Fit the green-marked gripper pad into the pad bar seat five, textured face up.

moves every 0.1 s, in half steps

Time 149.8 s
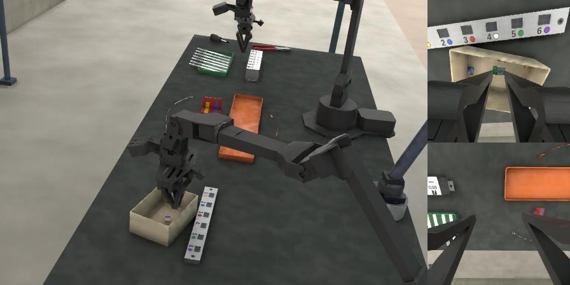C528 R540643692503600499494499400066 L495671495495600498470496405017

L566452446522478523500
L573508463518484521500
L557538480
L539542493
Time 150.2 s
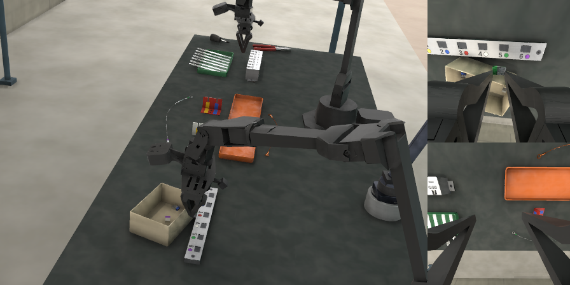C528 R540643692503600499494499400066 L505672487486599505481502402017

L520526501
L509510503507500507500
L501496504
L499490504
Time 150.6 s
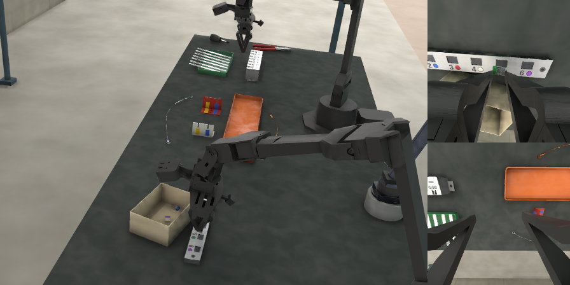C528 R540643692503600499494499400066 L508679487485599506480503402017

hold
L497480505
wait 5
L491484506
L489490504502498502500
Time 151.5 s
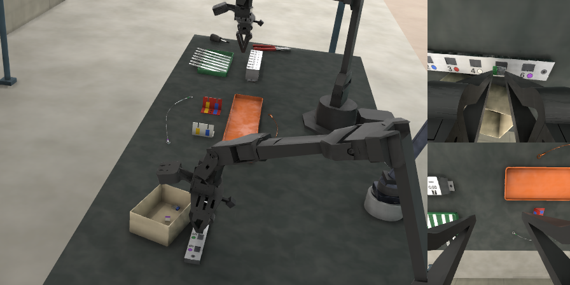C528 R540643692503600499494499400066 L508680487484599506480503402017

L487496504
L489502504
L489502504502500502500
L489500504
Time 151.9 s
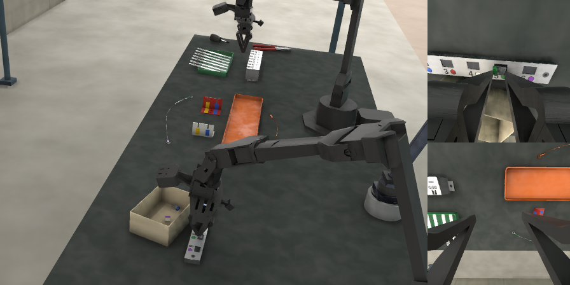C528 R540643692503600499494499400066 L508682487486599505481503402017

L490496502
L490492502
hold
L492490501502500502500
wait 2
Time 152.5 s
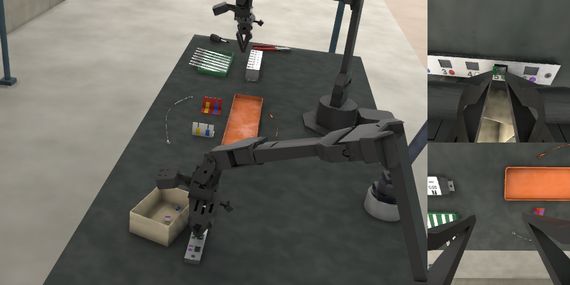C528 R540643692503600499494499400066 L508683487486599506480503402017

L498484498
L503478495499500504500
L505478493
L507480491496498503500
L502484498494498503500
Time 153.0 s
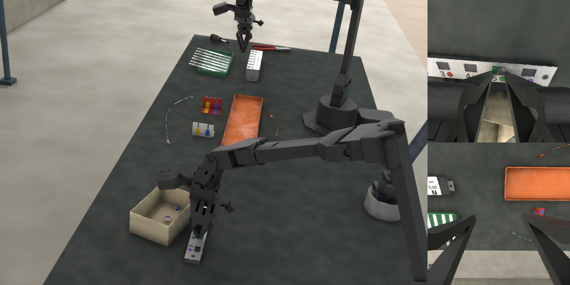C528 R540643692503600499494499400066 L509683486486599505481502402017

L498488500490498502500
L498490500488496500500
L496494501488496498500
L494494499490498491500
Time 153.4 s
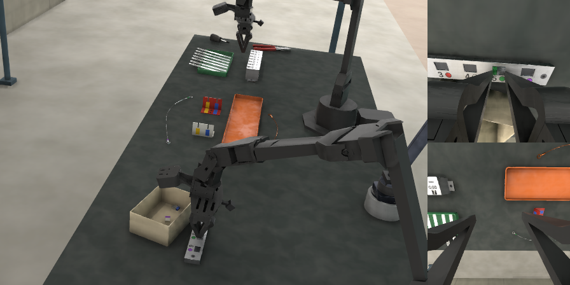C528 R540643692503600499494499400066 L508683486485599499482497402017

L494496499493498483500
L494496499494498477500
L492496499496498474500
L492496501497498482500
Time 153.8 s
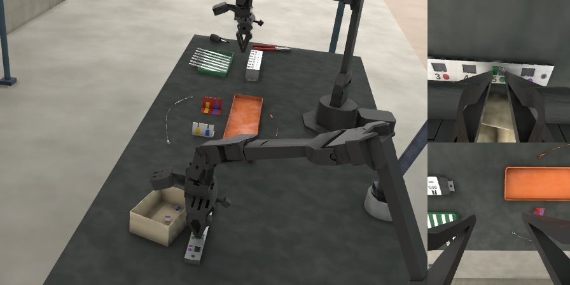C528 R540643692503600499494499400066 L508684486496600495482494402017

hold
hold
hold
L492482503503500504510
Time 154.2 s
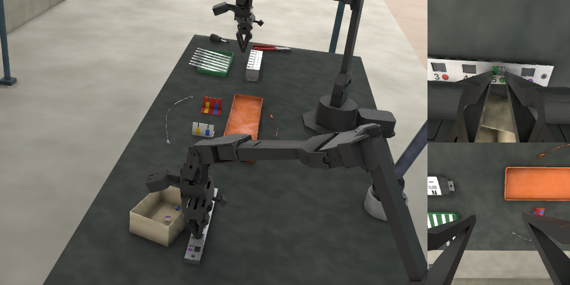C528 R540643692503600499494499400066 L508684486501600493483494402017

L493474505505500505509
L493472505
L493466505505500507506
L491434506506500509500
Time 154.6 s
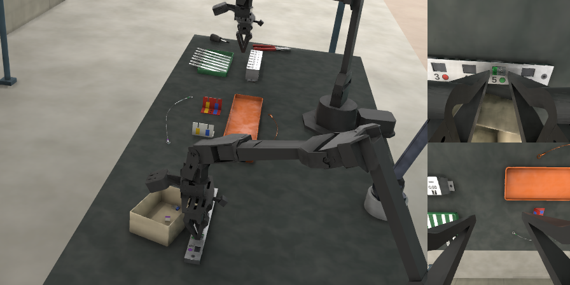C528 R540643692503600499494499400066 L508684486501600493483494402030

L493398505506498511519
L496362503
L500344500508498511519
L504346499
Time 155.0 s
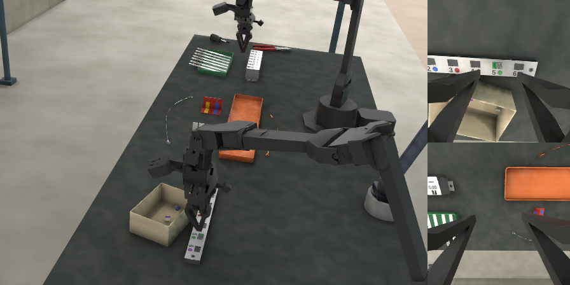C528 R540643692503600499494499400066 L509672485500600493484493402057

L508364499506498509500
L504396501
L501426504
hold
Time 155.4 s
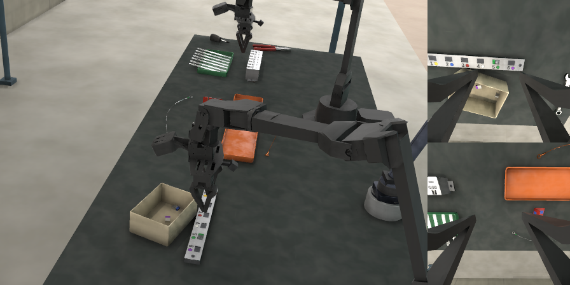C528 R540643692503600499494499400066 L511660484500600493484493401060

hold
hold
hold
hold
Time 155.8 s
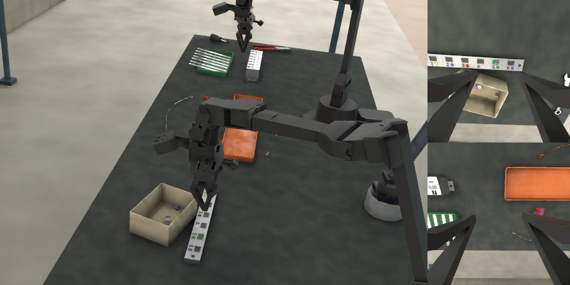C528 R540643692503600499494499400066 L511660483500600493484493401060

hold
hold
hold
hold
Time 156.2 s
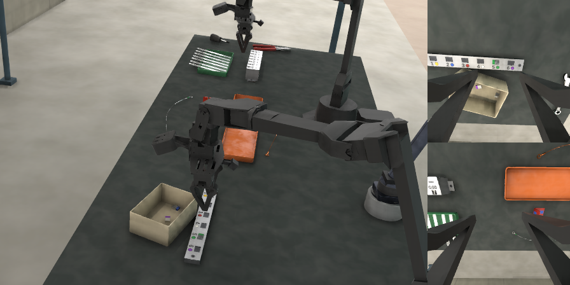C528 R540643692503600499494499400066 L511660484500600493484493401060

done
